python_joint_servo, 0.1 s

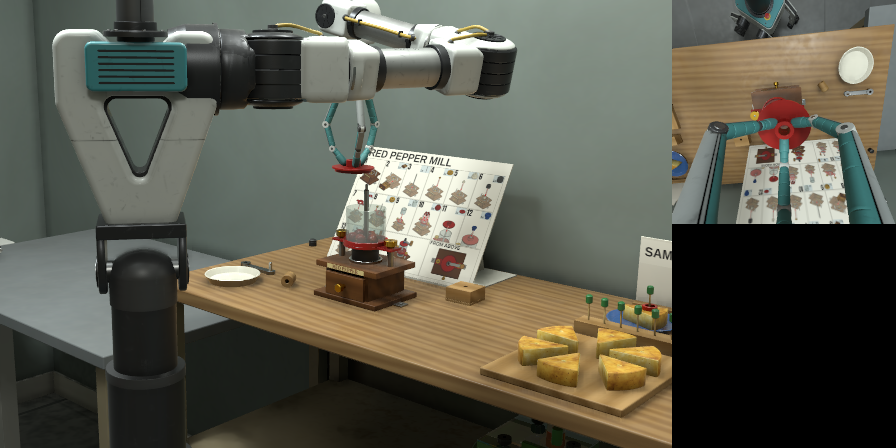R joints 87 80 -73 119 96 -102 39, 450 -433 289, 0 1 -100, 100 1 0, 23, tips 0 -18 198, 16 9 198, -16 10 199. Torso joints 508. Base. Camera -1366 -18 566, 96 -20 -21, -20 -98 1
arm.servo_j([1.521, 1.394, -1.275, 2.081, 1.684, -1.786, 0.687])
arm.gripper.move(0.023)
arm.move_thumb(0.000, -0.018, 0.198)
arm.move_index(0.016, 0.009, 0.198)
arm.move_middle(-0.016, 0.010, 0.199)
torso.move(0.508)
base.move(0.000, 0.000, 0.000)

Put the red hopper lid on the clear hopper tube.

arm.servo_j([1.497, 1.430, -1.280, 2.056, 1.659, -1.772, 0.532])
arm.gripper.move(0.009)
arm.move_thumb(0.000, -0.003, 0.193)
arm.move_index(-0.002, -0.002, 0.191)
arm.move_middle(0.003, -0.002, 0.191)
